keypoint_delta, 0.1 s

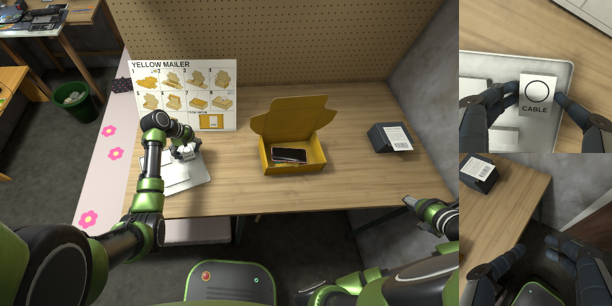R 537 637 180, 41 87 28, 57 0 -82, 30, tips 0 -24 145, 12 22 146, -12 23 146. L -176 807 491, 0 100 0, 93 0 37, 57, tips 0 37 145, 12 -37 147, -12 -36 147. Base. Camera 829, 0 86 52, 100 0 0

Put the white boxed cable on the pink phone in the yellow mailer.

R500500500498500504503500496i500500500m500500500 L500500500492500497509500504t500496500i500504500m500505500 B500500500
